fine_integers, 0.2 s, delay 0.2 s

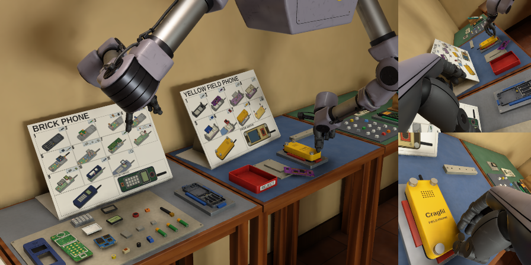R 185 -369 58, 0 1 -100, 59 -80 -1, 19, tips 15 30 124, 22 64 126, 5 64 125, -11 40 66, -27 38 60. L 319 281 293, 0 -17 -99, -18 97 -17, 96, tips 15 12 123, 26 -105 124, 5 -106 125, -16 -106 122, -40 -102 103. Base. Camera -834 987 767, 73 -58 -36, -63 -78 -3
18526,-36947,5831,-29771,-9818,-66,1890,1504,2971,12437,2192,6355,12566,500,6369,12534,-1128,3980,6572,-2704,3760,5964,31928,28087,29316,2758,-30998,2683,9600,1504,1204,12307,2592,-10548,12442,500,-10625,12529,-1612,-10634,12168,-3973,-10205,10317,0,0,0

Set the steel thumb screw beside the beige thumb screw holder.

18598,-36978,5874,-30993,4599,-31,1884,1455,2915,12418,2173,6350,12567,500,6405,12533,-1148,3978,6582,-2707,3766,5964,31968,28091,29335,2757,-30997,2692,9600,1500,1198,12309,2592,-10543,12443,500,-10619,12530,-1612,-10633,12168,-3972,-10202,10319,4,1,0
